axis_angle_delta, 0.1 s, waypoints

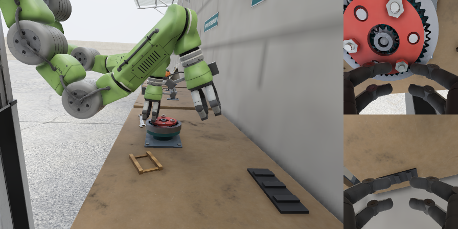R 547 -352 197, 40 -13 -91, 48 87 8, 25, tips 18 -21 131, 18 21 130, -18 20 131, -18 -20 131. L 450 -16 88, -10 3 -99, -38 -93 1, 25, tips 18 20 131, 18 -20 131, -18 -20 130, -18 20 130. Base. Camera 257 -848 346, 31 91 -26, 95 -31 5

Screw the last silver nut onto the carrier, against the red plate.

right position: 0.0 0.1 0.0; gripper: 2.6; thumb: 0.0 0.0 0.0; index: 0.0 0.1 0.0; middle: 0.0 0.0 0.0; ring: 0.0 0.1 -0.1
left position: 0.1 -1.6 0.0; rotation: 0.01 0.01 1.00 52.4; gripper: 2.5; thumb: 0.0 0.0 0.0; index: 0.0 -0.1 0.0; middle: 0.0 0.1 -0.1; ring: 0.0 0.0 0.0
base: 0.0 0.0 0.0
